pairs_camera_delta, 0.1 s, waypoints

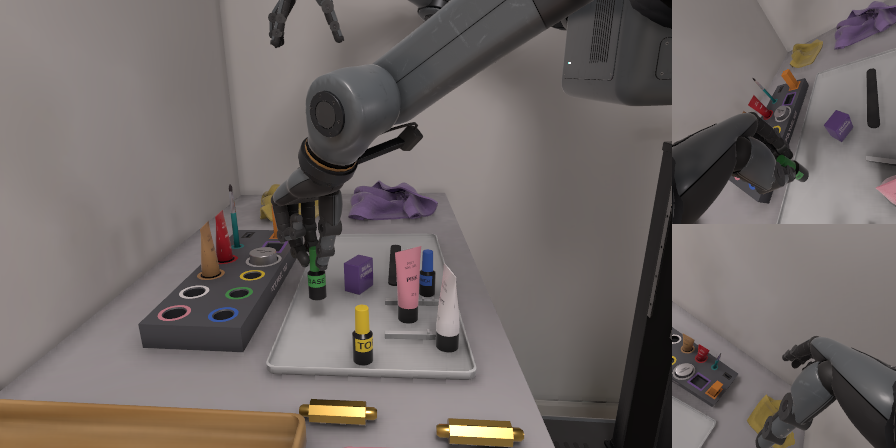R -54 -348 861, 4 95 31, -99 0 14, 96, tips 17 -13 122, 29 106 123, 6 107 125, -18 107 121. L -26 41 607, 5 95 31, 60 22 -77, 8, tips 17 -34 124, 25 -60 125, 6 -58 124, -13 -40 60. Camera 1108, -4 -95 -31

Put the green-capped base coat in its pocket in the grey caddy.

R: position x=+1 y=+0 z=+0 | L: position x=-101 y=-17 z=+27 rotation rx=-0.1 ry=-0.1 rz=+0.1 grip=-8 thumb thumb_x=+1 thumb_y=-12 thumb_z=-4 index index_x=-1 index_y=+7 index_z=-2 middle middle_x=+0 middle_y=+5 middle_z=-2 ring ring_x=+0 ring_y=-1 ring_z=-3
